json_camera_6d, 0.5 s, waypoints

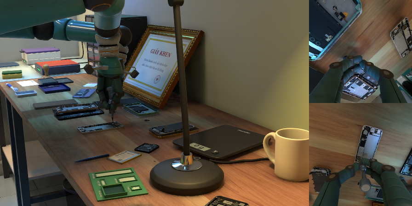R -128 4 1278, 3 97 25, -68 -16 72, 3, tips 0 -10 145, 12 9 146, -12 12 146. L -152 6 1442, -17 98 1, -34 -5 -94, 0, tips 0 6 145, 12 -4 146, -12 -3 146. Base. Camera 391, -2 -97 -25
{"right": {"position": [-0.128, 0.004, 1.278], "rotation": [-0.737, 0.191, -0.649, -0.675, -0.163, 0.719], "gripper": 0.003, "thumb": [0.000, -0.010, 0.145], "index": [0.012, 0.009, 0.146], "middle": [-0.012, 0.012, 0.146]}, "left": {"position": [-0.152, 0.006, 1.442], "rotation": [0.923, 0.165, -0.347, -0.344, -0.050, -0.938], "gripper": 0.000, "thumb": [0.000, 0.006, 0.145], "index": [0.012, -0.004, 0.146], "middle": [-0.012, -0.003, 0.146]}, "base": [0.000, 0.000, 0.000]}

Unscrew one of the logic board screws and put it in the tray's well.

{"right": {"position": [-0.131, 0.004, 1.280], "rotation": [-0.985, -0.009, 0.170, 0.167, -0.249, 0.954], "gripper": 0.000, "thumb": [0.000, 0.011, 0.134], "index": [0.012, -0.003, 0.140], "middle": [-0.012, -0.007, 0.137]}, "left": {"position": [-0.152, 0.006, 1.442], "rotation": [0.923, 0.165, -0.347, -0.344, -0.050, -0.938], "gripper": 0.000, "thumb": [0.000, 0.004, 0.144], "index": [0.012, -0.002, 0.145], "middle": [-0.012, -0.002, 0.146]}, "base": [0.000, 0.000, 0.000]}
